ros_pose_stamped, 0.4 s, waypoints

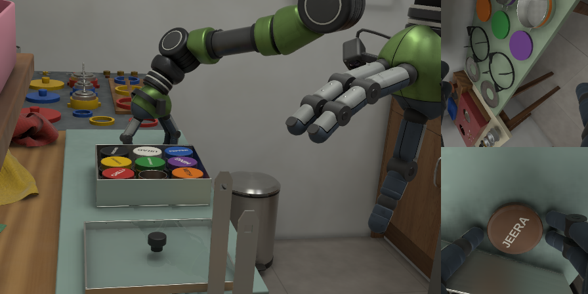R 440 -458 28, -1 0 -100, -90 -43 1, 64, tips 0 -41 145, 12 40 146, -12 40 146. L 369 360 286, 62 31 -72, -65 -31 -69, 126, tips 0 75 145, 12 -74 147, -12 -74 147. Base. Camera 593 815 457, -22 -93 -30, -97 21 7
right_pose: {position: {x: 0.4399, y: -0.4575, z: 0.0281}, orientation: {x: 0.845, y: -0.536, z: -0.002, w: 0.004}}
right_gripper: {position: 0.0639}
right_thumb: {thumb_x: 0.0000, thumb_y: -0.0411, thumb_z: 0.1448}
right_index: {index_x: 0.0115, index_y: 0.0399, index_z: 0.1463}
right_middle: {middle_x: -0.0115, middle_y: 0.0399, middle_z: 0.1462}
left_pose: {position: {x: 0.3688, y: 0.3596, z: 0.2864}, orientation: {x: -0.785, y: 0.493, z: -0.197, w: 0.319}}
left_gripper: {position: 0.1261}
left_thumb: {thumb_x: 0.0000, thumb_y: 0.0752, thumb_z: 0.1454}
left_index: {index_x: 0.0115, index_y: -0.0741, index_z: 0.1465}
left_middle: {middle_x: -0.0115, middle_y: -0.0741, middle_z: 0.1465}
base: {forward: 0.0000, left: 0.0000, turn_left: 0.000}

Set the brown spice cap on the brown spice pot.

right_pose: {position: {x: 0.4400, y: -0.4576, z: 0.0272}, orientation: {x: 0.845, y: -0.535, z: -0.002, w: 0.004}}
right_gripper: {position: 0.0538}
right_thumb: {thumb_x: 0.0000, thumb_y: -0.0365, thumb_z: 0.1457}
right_index: {index_x: 0.0115, index_y: 0.0354, index_z: 0.1468}
right_middle: {middle_x: -0.0115, middle_y: 0.0354, middle_z: 0.1468}
left_pose: {position: {x: 0.3690, y: 0.3595, z: 0.2864}, orientation: {x: -0.785, y: 0.493, z: -0.197, w: 0.318}}
base: {forward: -0.0001, left: 0.0001, turn_left: 0.000}
